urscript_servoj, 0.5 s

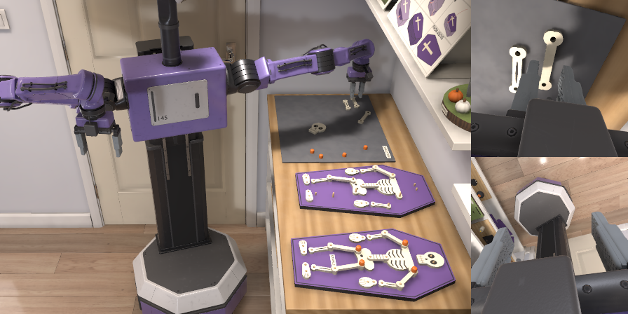R joints 154 73 58 128 76 128 -149, 343 -267 287, 0 0 -100, -38 -93 0, 94. L joints 146 84 -121 47 95 -91 64, -127 806 48, 0 0 -100, 23 97 0, 26. Torso joints 740. Base. Camera 1624 -210 1146, -78 21 -59, 27 96 -1
servoj([2.6876, 1.2655, 1.0051, 2.2417, 1.3248, 2.2378, -2.6086]) # right
rq_move(0) # right
servoj([2.5439, 1.4653, -2.1095, 0.8144, 1.6668, -1.5829, 1.1197]) # left
rq_move(185) # left
set_torso([0.740])
set_base([0.000, 0.000, 0.0000])

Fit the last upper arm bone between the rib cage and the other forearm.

servoj([2.6876, 1.2644, 1.0055, 2.2422, 1.3252, 2.2377, -2.6076]) # right
servoj([2.5471, 1.4766, -2.0819, 0.8159, 1.6372, -1.5408, 1.1022]) # left
